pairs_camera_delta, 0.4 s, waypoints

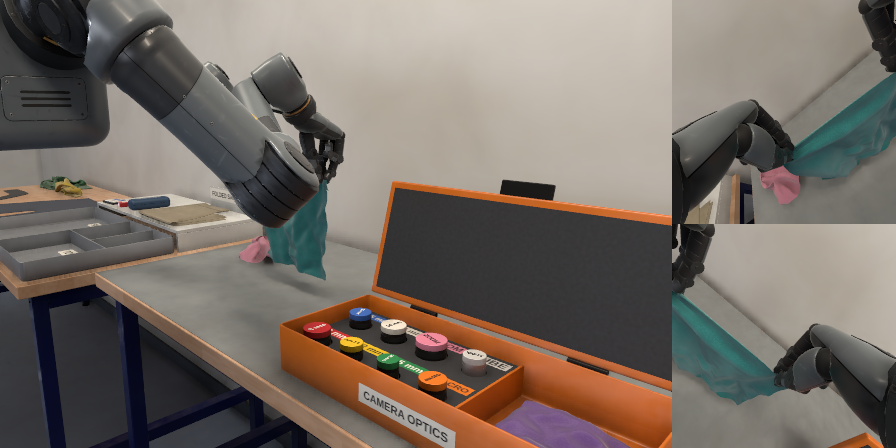R -29 -99 1083, 7 96 27, 68 -24 69, 0, tips 16 38 125, 24 51 125, 6 49 125, -14 43 56. L -158 -131 1228, 7 96 27, -79 22 -57, 0, tips 16 -39 124, 24 -48 123, 6 -50 125, -14 -43 56. Camera 397, 0 -98 -21

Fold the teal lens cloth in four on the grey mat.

R: position x=+0 y=+0 z=+0 thumb thumb_x=+3 thumb_y=+22 thumb_z=-8 index index_x=-1 index_y=-12 index_z=-5 middle middle_x=+0 middle_y=-9 middle_z=-5 ring ring_x=+0 ring_y=+0 ring_z=+0 | L: position x=+0 y=+0 z=+0 thumb thumb_x=+2 thumb_y=-18 thumb_z=-7 index index_x=-1 index_y=+6 index_z=-2 middle middle_x=+0 middle_y=+10 middle_z=-5 ring ring_x=+0 ring_y=+1 ring_z=+0
